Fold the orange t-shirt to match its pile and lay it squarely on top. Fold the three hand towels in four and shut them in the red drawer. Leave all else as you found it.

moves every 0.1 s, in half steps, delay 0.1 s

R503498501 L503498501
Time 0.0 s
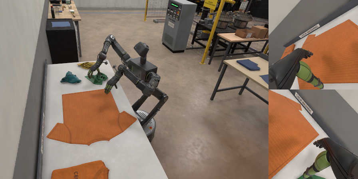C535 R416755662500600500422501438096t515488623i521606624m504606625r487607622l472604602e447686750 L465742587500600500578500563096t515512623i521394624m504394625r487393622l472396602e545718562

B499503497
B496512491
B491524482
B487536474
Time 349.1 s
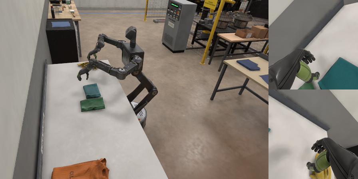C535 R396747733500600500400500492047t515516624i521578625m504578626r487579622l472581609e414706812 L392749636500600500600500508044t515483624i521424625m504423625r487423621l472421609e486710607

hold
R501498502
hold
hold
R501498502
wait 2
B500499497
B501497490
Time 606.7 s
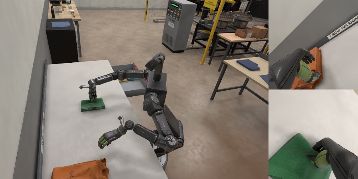C535 R417790598514591461470542586010t516540622i521565625m504566624r488563622l472564609e485728633 L466760452462591481581542540043t515482624i521424625m504424625r488424621l472421609e576743448

Ri500488497r500498500l500499500
Rt501510496
hold
Rt500511496m501496499l500499500
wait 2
R504486494503500501500
R505470487505500502500
R509450481508498503500i499488496r500498500e496470495
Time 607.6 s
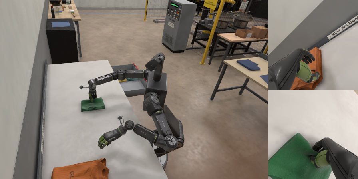C535 R417789598514591461470541586009t517540622i521564626m504565624r488561622l472562609e485727633 L466760452462591481581542540043t515482624i521424625m504424625r488424621l472421609e576743448

R514436476512498503500l500499500e497458493
R520428471515500504500
R526430469516500506500
R528432470516500506500
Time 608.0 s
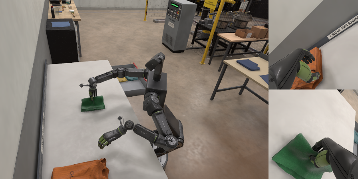C535 R419777593511594469468533589009t516541622i521564626m504565624r487560622l472562609e484720632 L466760452462591481581542540043t515482624i521424625m504424625r488424621l472421609e577743448

R525434473518500505500
R522436490518500505500
R524434509520500506500e503454501
R529440531520500506500t501511496e504448520
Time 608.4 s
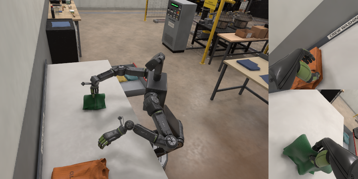C535 R424763588506598481467520592009t516541622i521564626m504565625r487560622l472561609e484712629 L466760451462591481581542540043t515482624i521424625m504424625r488424621l472421609e576743448

R536448543518500505500e512438536
R539464548512500503500e515442544
R537482549507500501500e517450545
R534488553504500500500e517466549
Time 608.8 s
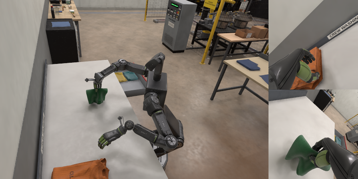C535 R431753597502600494466506594008t516542621i521565626m504565625r487560622l472561609e486700637 L466760452462591481581542540043t515482624i521424625m504424625r488424621l472421609e576743448

R533490555e521470552
R535492559e527460551
R534492563502500499500e533452549
R535492565e534464553
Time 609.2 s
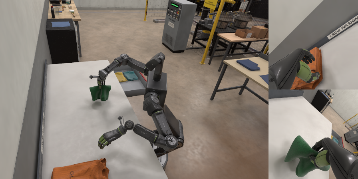C535 R438752608501600496466504594008t516542621i521565626m504565625r487560622l472561609e490692648 L466760452462591481581542540043t515482624i521424625m504424625r488424621l472421609e576743448

R535492565
R534494568503500501500
R535494570
R537494569
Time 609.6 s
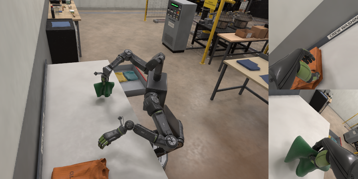C535 R445750623501600497466503594008t516542621i521565626m504565625r487560622l472561609e498687661 L466760452462591481581542540043t515482624i521424625m504424625r488424621l472421609e576743448

R537494569
R537496569502500499500e548496553
R540498570e551496552
R541496567503500501500
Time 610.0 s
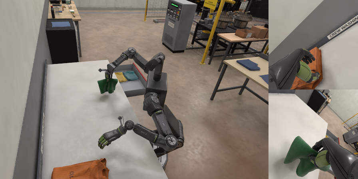C535 R452750638501600497466503594008t516542621i521565626m504565625r487560622l472561609e507687674 L466760452462591481581542540043t515482624i521424625m504424625r488424621l472421609e577743448

R542496565
R543498564
R540498557503500501500
R527498536
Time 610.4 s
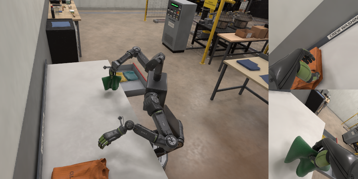C535 R461749652500600498466502594008t516542621i521565626m504565625r487560622l472561609e519689686 L466760452462591481581542540043t515482624i521424625m504424625r488424621l472421609e577743448

R510498513502500499500
hold
hold
hold
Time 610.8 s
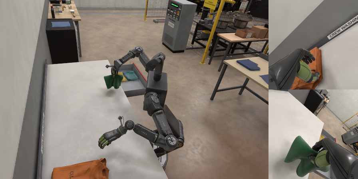C535 R464749657500600499466501594008t516542621i521565626m504565625r487560622l472561609e524690689 L466760452462591481581542540043t515482624i521424625m504424625r488424621l472421609e577743448

hold
R500500500
hold
hold
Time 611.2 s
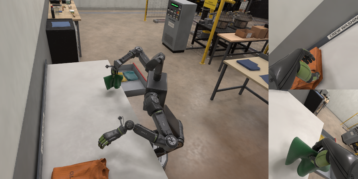C535 R464749656500600499466501594008t516542621i521565626m504565625r487560622l472561609e523690689 L466760452462591481581542540043t515482624i521424625m504424625r488424621l472421609e576743448

hold
R521500523
R542500545e557510534
R554498557e572514538
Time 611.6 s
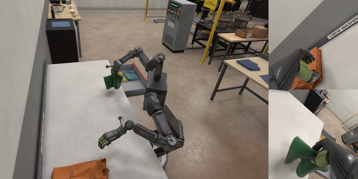C535 R465750658500600500466501594008t516542621i521565626m504565625r487560622l472561609e525691690 L466760451462591481581542540043t515482624i521424625m504424625r488424621l472421609e577743448

R555498556
R557500556
R560502557499500498500
R563500558
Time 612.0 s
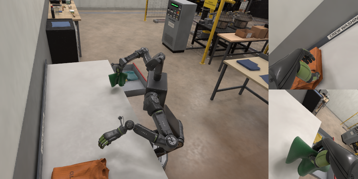C535 R475750668500600499466501594008t516542621i521565626m504565625r487560622l472561609e541696699 L466760452462591481581542540043t515482624i521424625m504424625r488424621l472421609e577743448

R563502558497500499500
R562502556
R562502556
R559504555499502498500
